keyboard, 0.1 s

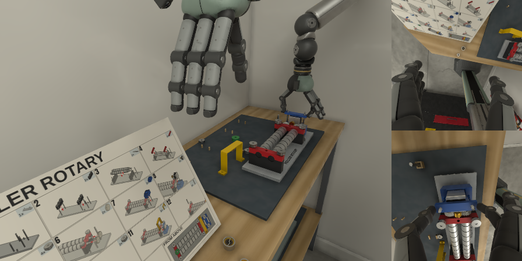R 377 348 866, -1 100 -1, 78 1 -63, 80, tips 0 -51 145, 23 90 139, 0 47 146, -23 93 137. L 30 84 325, 0 100 1, 53 -1 85, 126, tips 0 76 145, 23 -74 147, 0 -74 147, -23 -74 147. Base. Camera 473, -3 43 90, 100 6 0

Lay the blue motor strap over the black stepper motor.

R> d1 f2 x15
